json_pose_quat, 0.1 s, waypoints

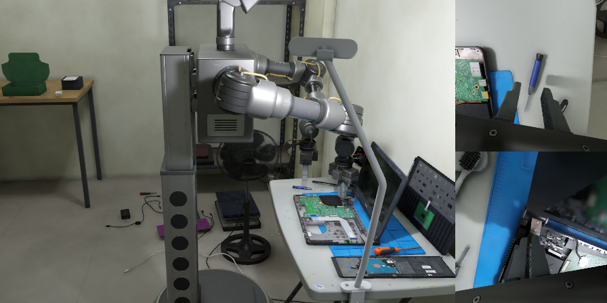R 512 44 34, 6 4 -100, 53 -85 0, 4. L 386 153 62, 0 0 -100, 27 96 0, 31. Base. Camera -1 -1473 803, 4 93 -36, 100 -4 1
{"right": {"position": [0.512, 0.044, 0.034], "rotation": [0.009, -0.960, -0.277, -0.035], "gripper": 0.004}, "left": {"position": [0.386, 0.153, 0.062], "rotation": [0.001, -0.135, -0.991, 0.002], "gripper": 0.031}, "base": [0.000, 0.000, 0.000]}

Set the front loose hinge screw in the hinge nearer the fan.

{"right": {"position": [0.512, 0.044, 0.036], "rotation": [0.013, -0.960, -0.278, -0.033], "gripper": 0.002}, "left": {"position": [0.387, 0.152, 0.063], "rotation": [0.001, -0.132, -0.991, 0.009]}, "base": [0.000, 0.000, 0.001]}
